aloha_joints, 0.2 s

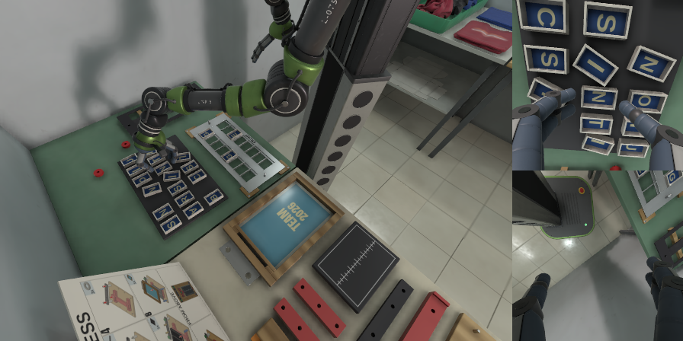R joints 2 -62 143 -1 -109 -2, 81 -221 1037, 22 0 -98, 98 0 22, 126, tips 0 -75 146, 12 74 147, -12 74 147. L joints -20 7 75 -34 -58 -120, 535 112 892, 0 0 -100, 88 47 0, 59, tips 0 38 145, 12 -38 147, -12 -38 146. Torso joints 827. Base. Camera 336 647 1534, -14 -57 -81, -98 19 4
[-0.347, 0.124, 1.306, -0.596, -1.009, -2.091, 0.47, 0.000, 0.038, 0.145, 0.012, -0.038, 0.147, -0.012, -0.038, 0.146, 0.030, -1.078, 2.501, -0.014, -1.902, -0.031, 1.00, 0.000, -0.075, 0.146, 0.012, 0.074, 0.147, -0.012, 0.074, 0.147, 0.827, 0.000, 0.000, 0.000]

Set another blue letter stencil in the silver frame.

[-0.346, 0.125, 1.297, -0.602, -0.998, -2.083, 0.46, 0.000, 0.038, 0.145, 0.012, -0.038, 0.147, -0.012, -0.038, 0.146, 0.030, -1.078, 2.501, -0.014, -1.903, -0.031, 1.00, 0.000, -0.075, 0.146, 0.012, 0.074, 0.147, -0.012, 0.074, 0.147, 0.827, 0.000, 0.000, 0.000]
